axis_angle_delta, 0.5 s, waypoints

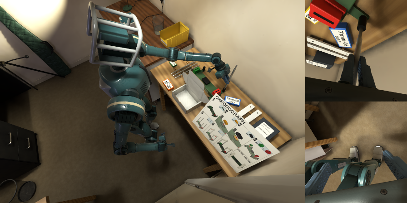R 203 -210 625, 12 43 -90, 12 -90 -41, 104. L 700 120 954, 49 -42 -76, 64 77 -1, 10. Base. Camera 260 -511 1896, -11 47 -87, 99 -1 -13

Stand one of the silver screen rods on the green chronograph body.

left position: 0.0 0.0 -1.3; rotation: 0.79 -0.61 0.03 0.3; gripper: 0.0
base: -0.1 0.0 0.0
